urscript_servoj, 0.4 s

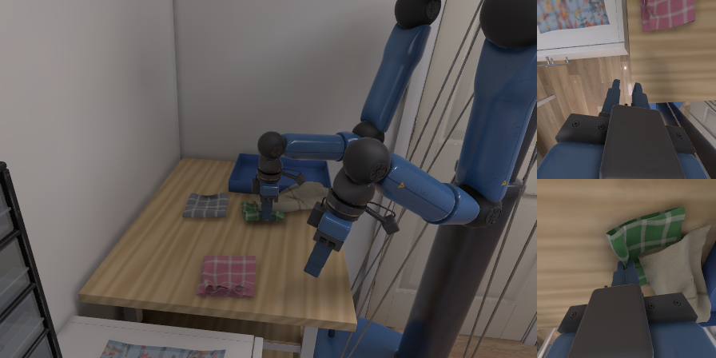R joints -24 7 90 -4 -99 19, 447 -67 27, 0 -7 -100, 8 -99 7, 4. L joints 21 -14 134 6 -106 -39, 362 300 151, 26 0 -97, -33 -94 -8, 24. Torso joints 788. Base. Camera 480 828 583, -3 -90 -44, -100 0 6
servoj([-0.4213, 0.1253, 1.5735, -0.0658, -1.7243, 0.3366]) # right
rq_move(244) # right
servoj([0.3618, -0.2488, 2.3416, 0.0984, -1.8502, -0.6751]) # left
rq_move(189) # left
set_torso([0.788])
set_base([0.000, 0.000, 0.0000])

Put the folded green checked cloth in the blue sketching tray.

servoj([-0.4907, 0.1575, 1.5395, -0.1075, -1.7418, 0.3991]) # right
servoj([0.3627, -0.2490, 2.3408, 0.0989, -1.8494, -0.6758]) # left
set_base([0.000, 0.000, 0.0001])
